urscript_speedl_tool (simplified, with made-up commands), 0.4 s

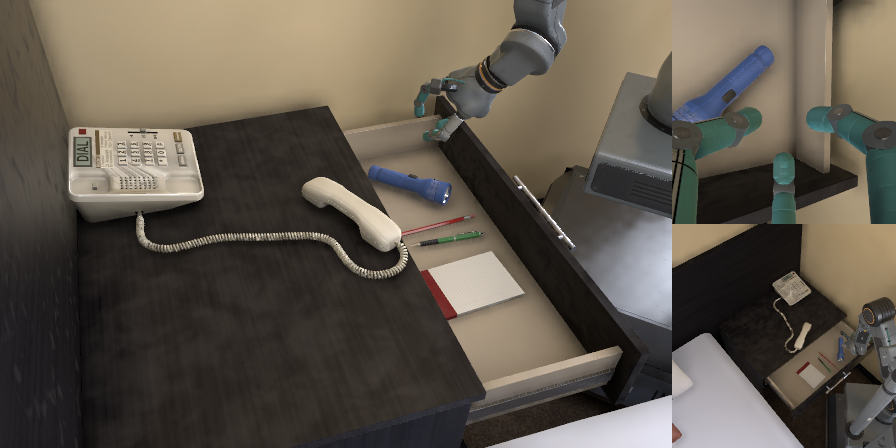R 182 678 1013, -51 80 31, 19 -25 95, 40, tips 0 -28 147, 25 14 147, -24 14 147. Camera 815, 1 68 74, 100 -1 0

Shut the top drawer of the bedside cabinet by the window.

speedl(in_tool([-0.112, 0.118, -0.040, 0.42, -0.52, 0.19]), a=5)
rq_move(219)
set_thumb([0.000, 0.013, -0.005])
set_index([-0.016, -0.008, -0.006])
set_middle([0.012, -0.006, -0.005])
